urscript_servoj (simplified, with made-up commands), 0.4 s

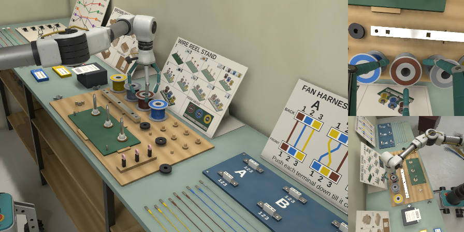R joints 103 12 -98 60 99 -87 -29, 750 -53 73, 0 0 -100, 23 97 0, 92, tips 0 -53 199, 45 26 199, -46 26 199. Torso joints 268. Base. Camera 295 -1312 747, 37 78 -50, 91 -40 5
servoj([1.7996, 0.2062, -1.7088, 1.0543, 1.7232, -1.5265, -0.5048])
rq_move(120)
set_thumb([0.000, -0.053, 0.199])
set_index([0.045, 0.026, 0.199])
set_middle([-0.046, 0.026, 0.199])
set_torso([0.268])
set_base([0.000, 0.000, 0.0000])

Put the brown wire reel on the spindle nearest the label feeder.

servoj([1.7697, 0.2097, -1.7191, 1.0625, 1.7048, -1.4957, -0.4999])
rq_move(157)
set_thumb([0.000, -0.038, 0.199])
set_index([0.034, 0.019, 0.199])
set_middle([-0.034, 0.020, 0.199])
set_base([0.000, 0.000, 0.0001])
